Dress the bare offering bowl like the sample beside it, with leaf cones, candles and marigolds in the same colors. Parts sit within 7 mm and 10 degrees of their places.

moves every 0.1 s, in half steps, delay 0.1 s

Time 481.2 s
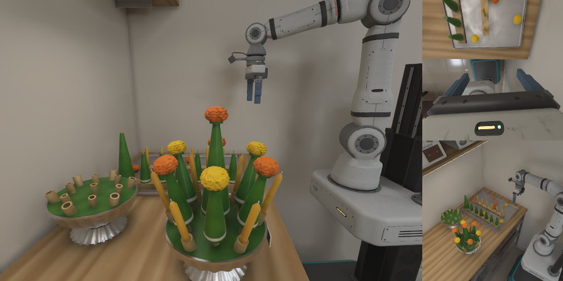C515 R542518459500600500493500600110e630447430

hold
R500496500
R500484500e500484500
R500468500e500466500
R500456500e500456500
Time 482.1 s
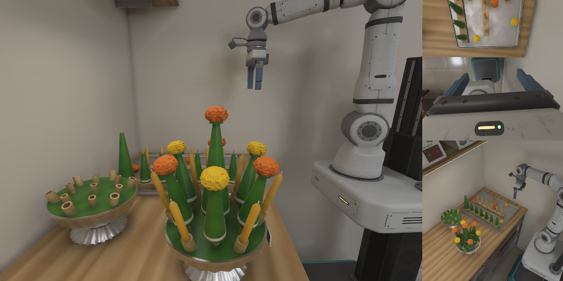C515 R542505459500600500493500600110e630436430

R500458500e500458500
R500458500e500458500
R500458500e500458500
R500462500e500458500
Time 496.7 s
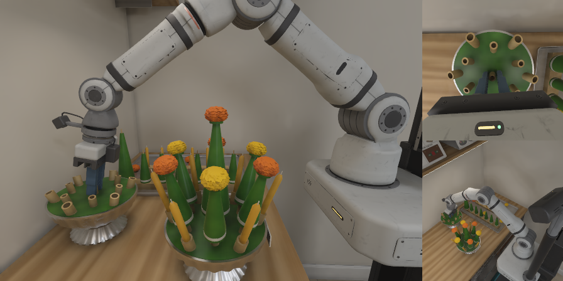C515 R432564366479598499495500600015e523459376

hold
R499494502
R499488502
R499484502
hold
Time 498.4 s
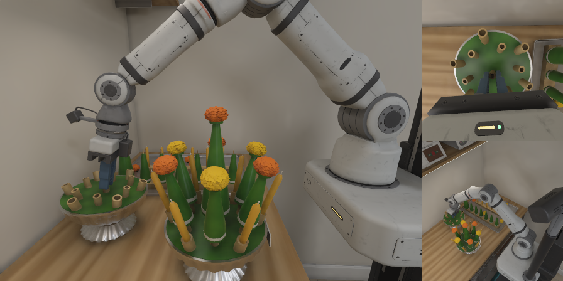C515 R439562368478598499495500600014e529452377

R516512503
R514516502
R514518502
hold
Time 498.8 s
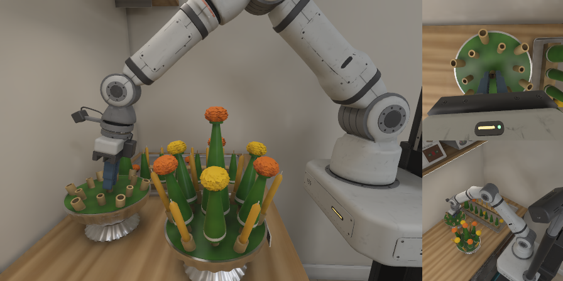C515 R440562369476597499494500600014e530451377

R516518503
hold
hold
R508508500500500494526
R504502501
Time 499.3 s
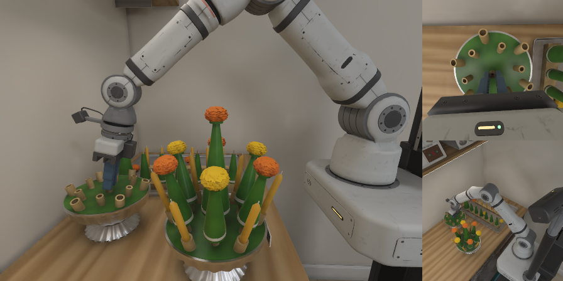C515 R440562369476597499494500600014e530451377

R502500501
hold
hold
R503500499501500498500
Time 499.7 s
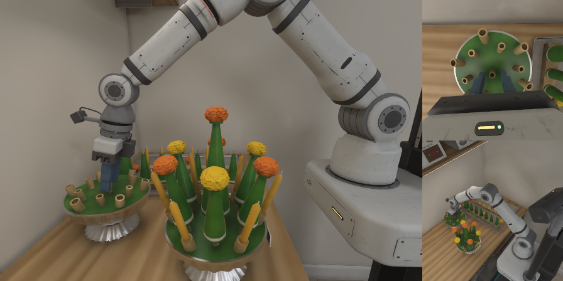C515 R440562369478598499494500600040e529452377

hold
hold
R501482509500498500500
R502460521499496502500
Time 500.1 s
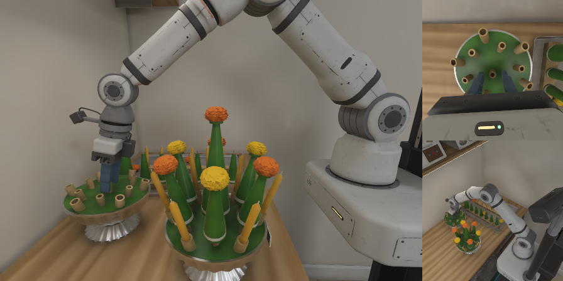C515 R440562369479598499494500600040e529452377

R505448545498490506500
R508450568497484510500
R509458585496478511500
R512464591496476511500
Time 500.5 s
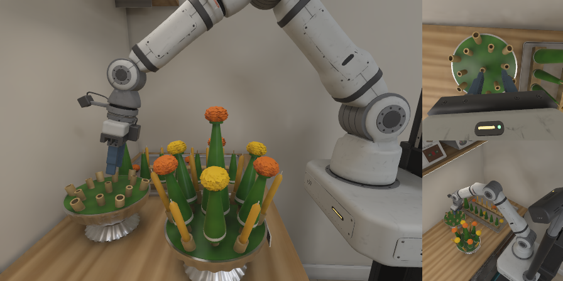C515 R441553378475597496487501599040e534446383

R510472595496478511500
R510476595498478512500
R510476595498476512500
R511480593496476511500
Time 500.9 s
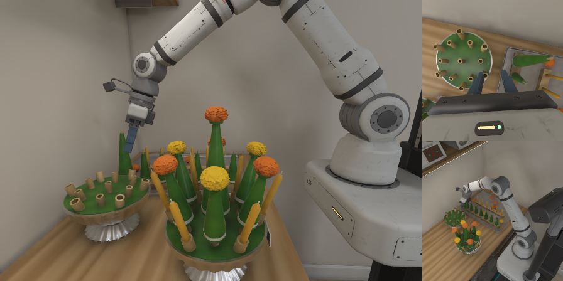C515 R443546398468594489470501596040e540441393

R510496589496478511500
R508516576499482510500
R505530545500488506500
R501534517
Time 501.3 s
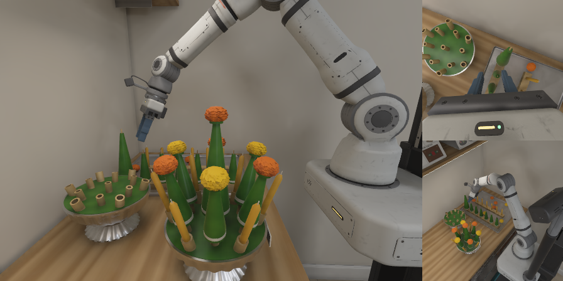C515 R445545417463591481455500590040e542442404

R499522502
hold
hold
R503498499
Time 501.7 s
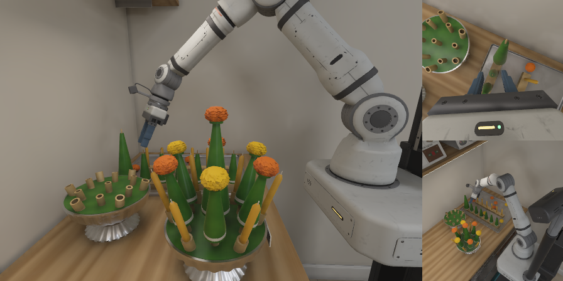C515 R445550419462591480453500589040e540444406

hold
hold
hold
R500522500500500500492
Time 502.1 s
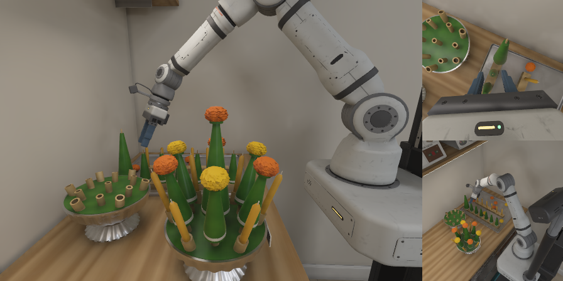C515 R445550419462591481454500589040e540444406

R503546499
R503562499
R502564501
R500552500
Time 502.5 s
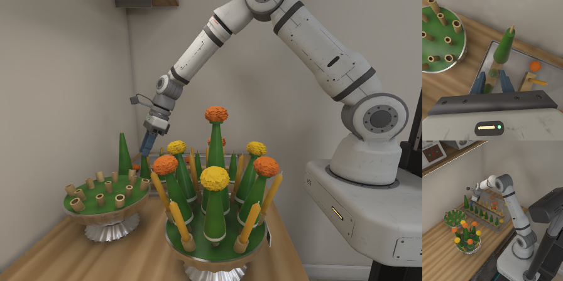C515 R446560418462591481453500589032e537447407

R500536500
R500516500499500502500
hold
R502500501
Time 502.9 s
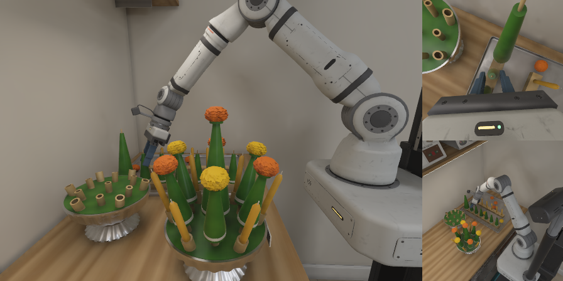C515 R446566418462590480453500589032e533451408

hold
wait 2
R500498500500500500489
hold
hold
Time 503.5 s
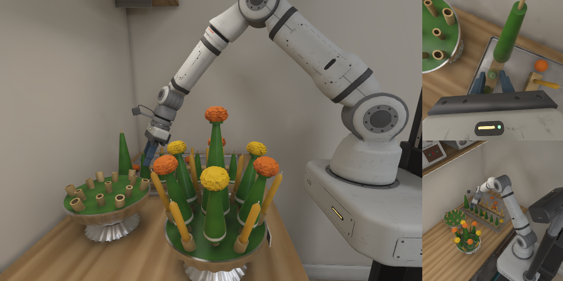C515 R446566418462590480453500589031e533451408

hold
R500488500
R500466500
R497440495499502497500
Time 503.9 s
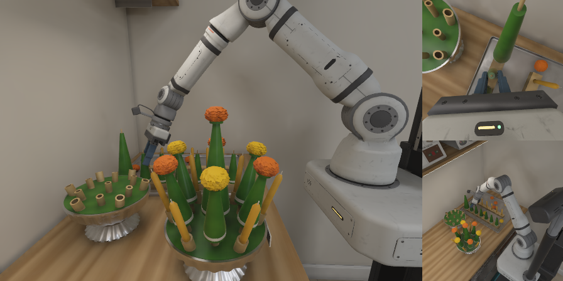C515 R446566418462590480453500589022e534450408

R490422484
R478416468499504496500
R469424451499508491500
R461434438497510489500
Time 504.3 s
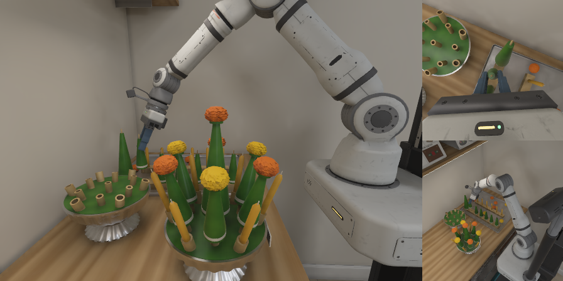C515 R443550415463591480455501589022e539445404

R455444430498512487500
R452452426498512487500
R450460424497512489500
R451464422497514489500
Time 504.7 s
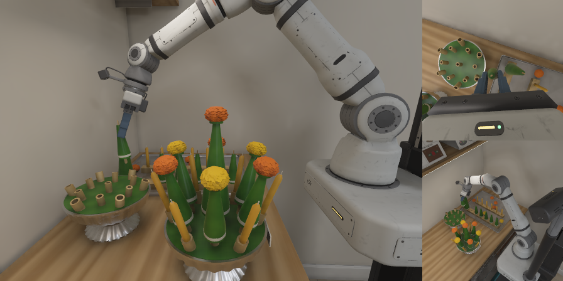C515 R434538401470594482463506593022e536446396

R449466420498514487500
R451478422496512486500
R454496425497512489500
R465514443498510493500
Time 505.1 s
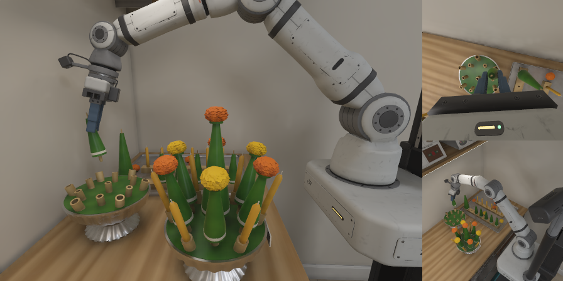C515 R423531384478596483473511596022e527453389

R484528470499504497500
R498528493
R502514501498500499500
hold
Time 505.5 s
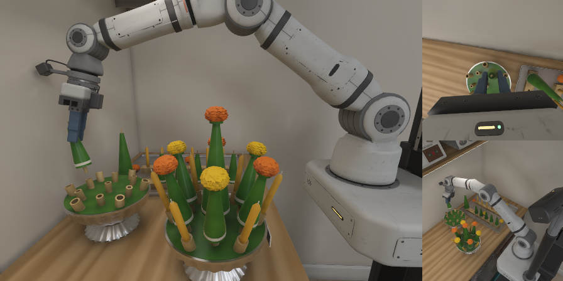C515 R419536376481597483478513597022e522460385

hold
hold
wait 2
R502504501
R502508501499500502500
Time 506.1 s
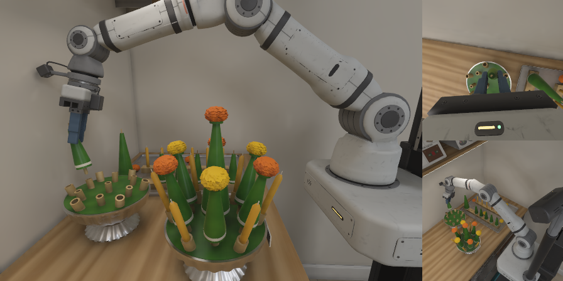C515 R419536376481597483478513597022e521460385

R502510501
R504510501
R504512499
R503514499
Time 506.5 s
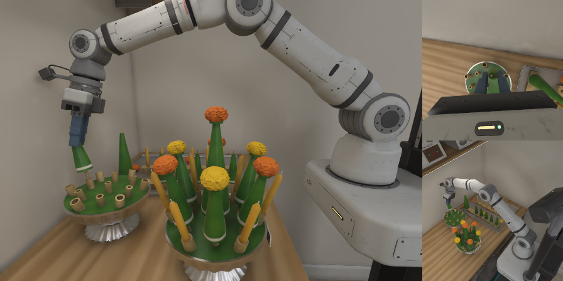C515 R419538376480596482478513597022e522460386

R503510499
hold
hold
hold
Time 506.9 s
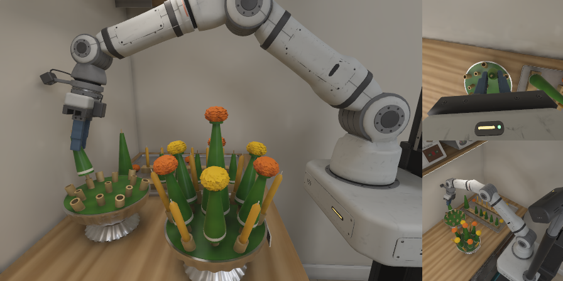C515 R420540376480596482478513597022e522460385

R500500500
hold
R500506500
R500514500499500496500
R500518500498500493500
R497514501497500491500
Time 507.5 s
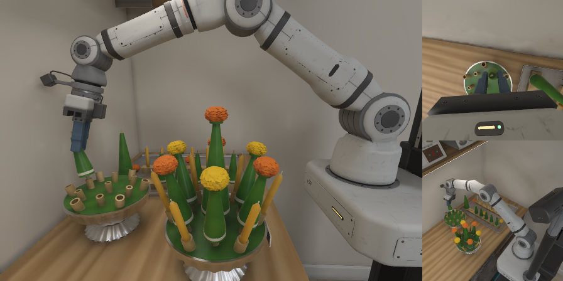C515 R420542376481597482478514597022e521461386

R499508502
R500502500499500497500
hold
hold
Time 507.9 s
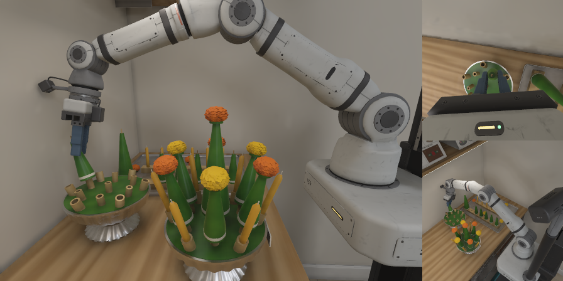C515 R419544376485597481479516596022e518464386

R500500500500500500518
hold
hold
hold
hold
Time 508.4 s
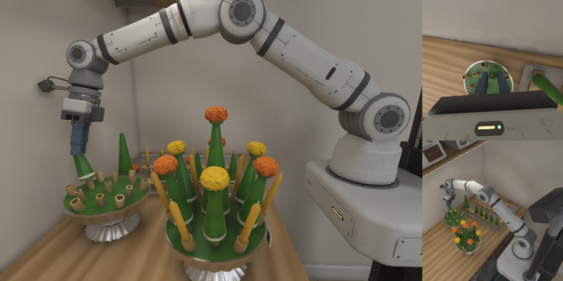C515 R419544376485597480479516596023e518465386

hold
hold
hold
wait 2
R499478502
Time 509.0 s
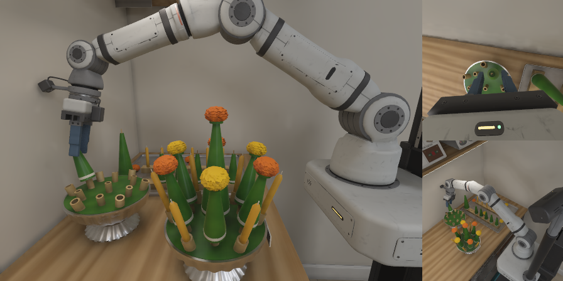C515 R419544376485597480479516596040e518465386

R503460509
R522458530503500503500
R545472550505498504500
R562488563505496504500
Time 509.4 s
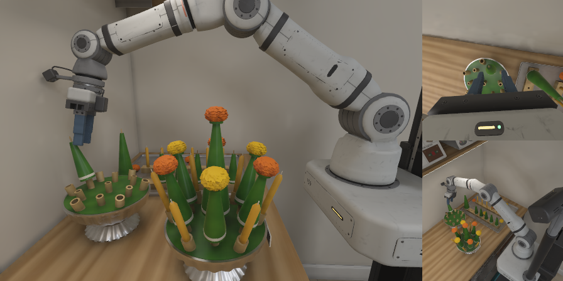C515 R422537380484597482478515597040e521461387

R569500567507496504500
R571508570506496506500
R571508570506498506500
R571508570507498504500
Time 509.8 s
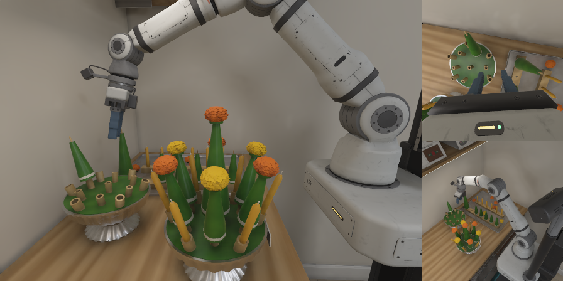C515 R437537395480597485475509596040e533448392

R571508568507496504500
R571512568507496504500
R569516567507498504500
R561528561507498504500
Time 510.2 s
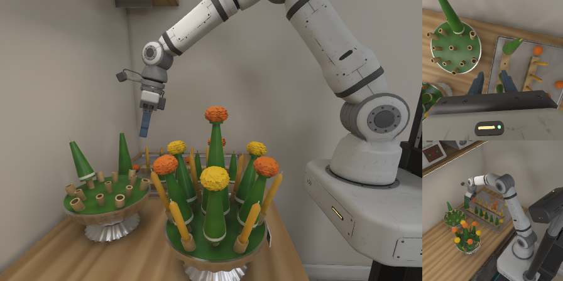C515 R452540410477597490473504596040e544439397

R547540550505498504500
R527542529504498501500
R510536509
R502522501
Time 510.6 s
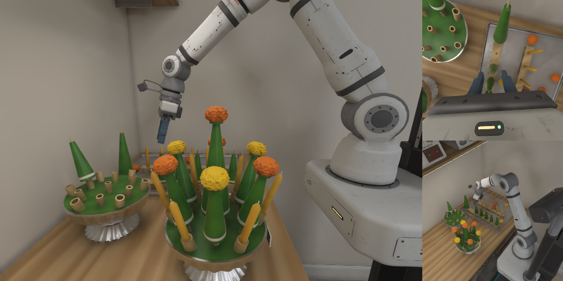C515 R460548419475596492471500596040e548437401

hold
hold
hold
hold
R500522500500500500492
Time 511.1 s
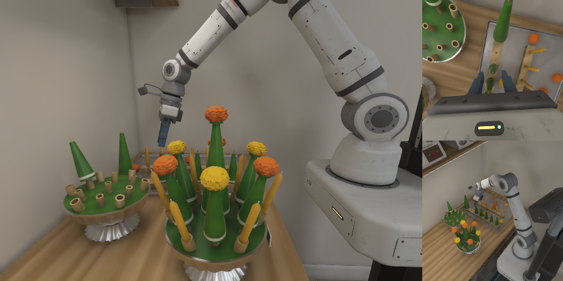C515 R460550419475597493471500596040e547438401

R500546500
R499564502
R499566502
R500554500
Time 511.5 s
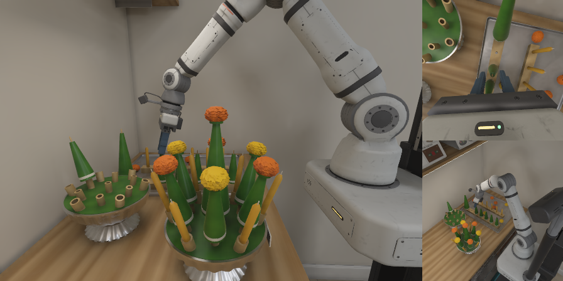C515 R460558419475597493471500596032e543441403

R500534500
R502516501
hold
hold
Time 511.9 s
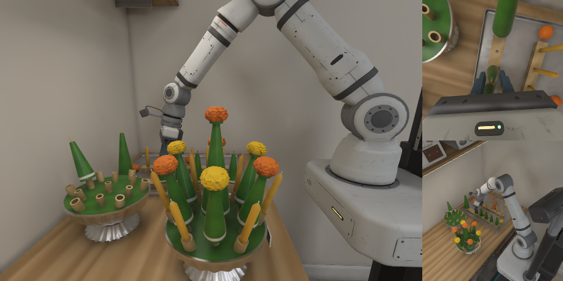C515 R460567419475597493471500596032e539444404

hold
hold
R500500500500500500489
hold
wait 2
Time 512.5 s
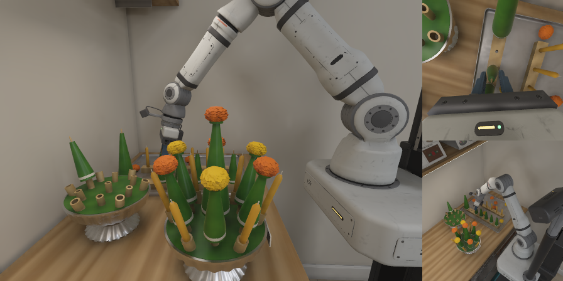C515 R460567419475597493471500596024e539444404

hold
hold
R500486500
R500462500
R498436493
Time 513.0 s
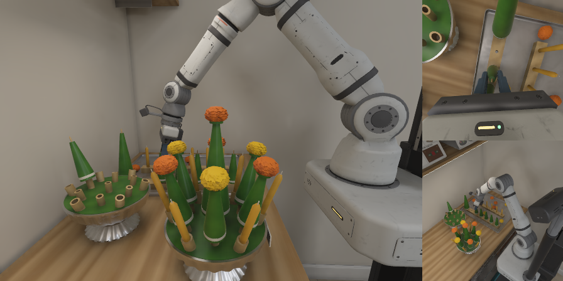C515 R460565419475597493471500596021e539444404

R493416483502502501500
R481412467503504497500
R470420449504504495500
R459434435504504495500
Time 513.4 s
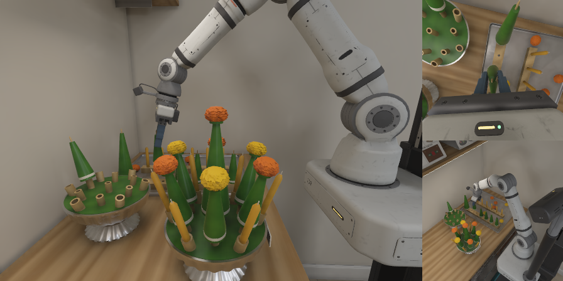C515 R458549415476597494473499596021e546438399

R457446424506504494500
R454458419506504494500
R451466416506506494500
R449474413506506494500
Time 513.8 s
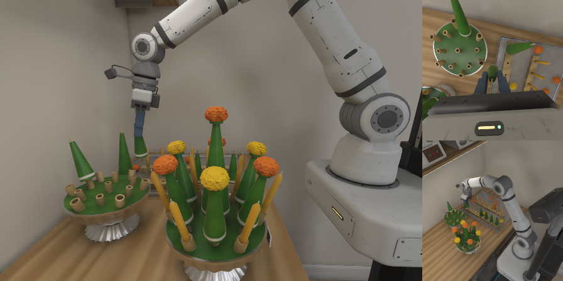C515 R448536397480598500476496597021e544438391

R447478413506504494500
R447482413506504494500
R448484411506506494500
R448484411506506494500
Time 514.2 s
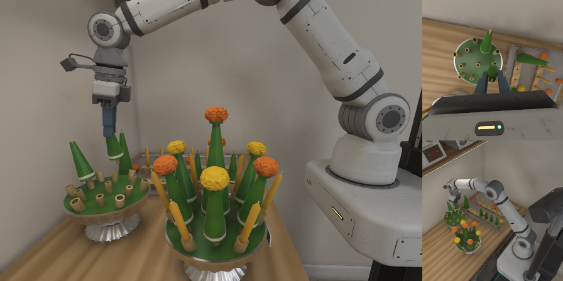C515 R437532378486599505480492598021e535445382

R448484411506506494500
R451494416506504494500
R453510421506504494500
R465526443503504497500
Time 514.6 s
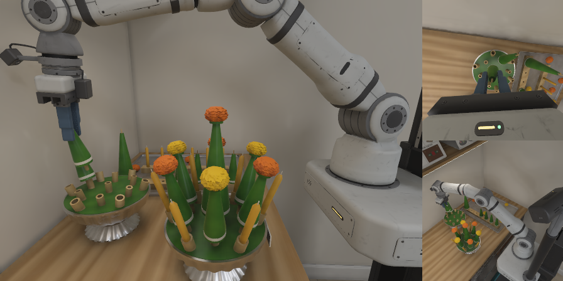C515 R426530359491599511483488598021e524459371

R482538476501502498500
R496530501
R501514504
hold
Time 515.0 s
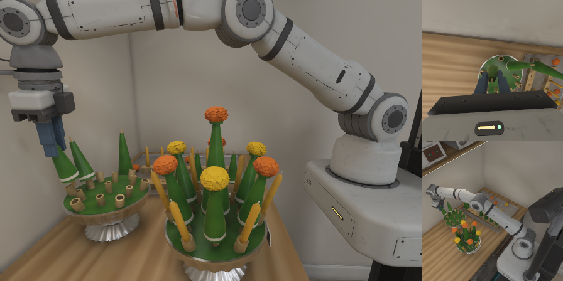C515 R423536354493599512484487598021e517469367

hold
hold
hold
R501508503
R503516503499500502500
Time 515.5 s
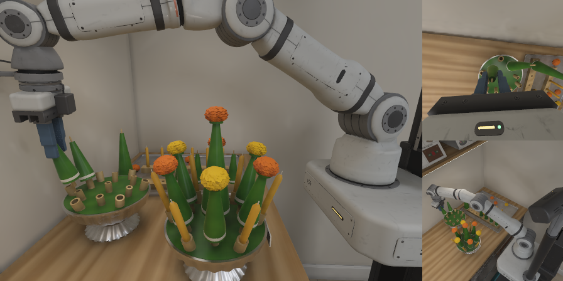C515 R423536354493599512484487598021e517469367

R505520504
R505516504
R501510503
hold
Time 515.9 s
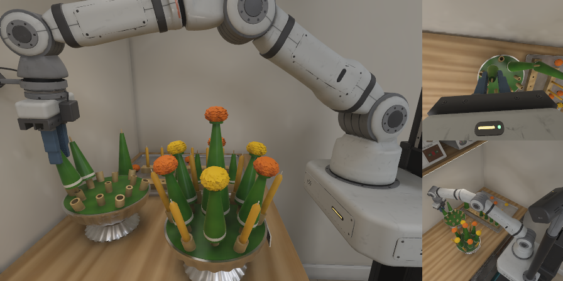C515 R423540355492599512484487598021e518468367

hold
hold
R502508501503500499500
R502516501505500497500
R498516499506500494500
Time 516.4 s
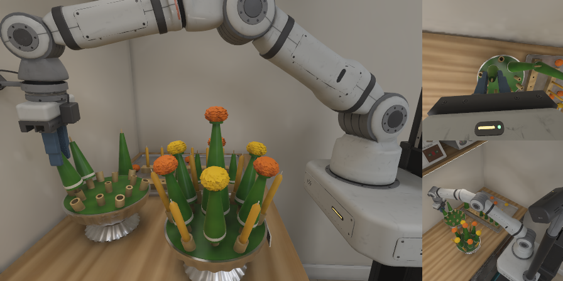C515 R423541355493599512484487598021e518468367

R497512497507500492500
hold
hold
R502498501
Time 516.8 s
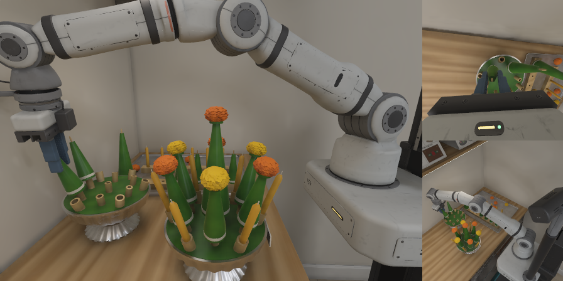C515 R423544355497599516484483597021e515474365

hold
R500500500500500500519
hold
hold
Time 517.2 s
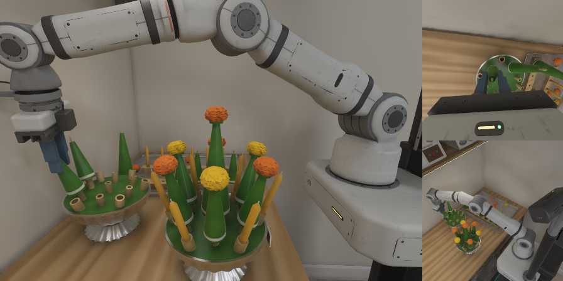C515 R423544355497599516484483597021e515474365

hold
hold
hold
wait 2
R499478496
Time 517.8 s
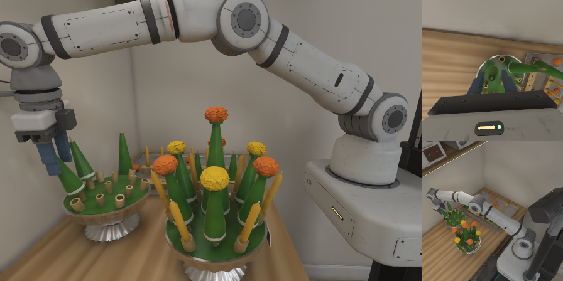C515 R423544355497599516484483597040e515474365

R503456497
R523458520497504501500
R547472550494506505500
R562488571494508506500
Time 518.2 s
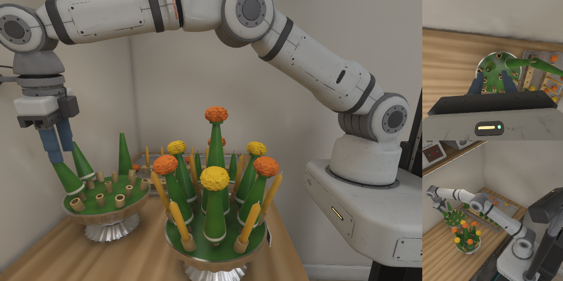C515 R426537357496599515486484598040e517469366

R564498576494508506500
R564506578494508505500
R563506580494508505500
R566504579494508505500
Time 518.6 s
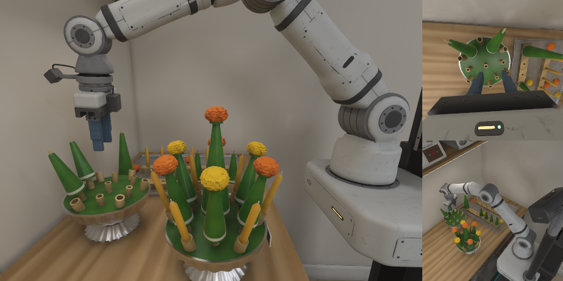C515 R440537374492599511492488599040e530450376

R564504576494508505500
R564506578494508505500
R563506580494510505500
R564506578494510505500
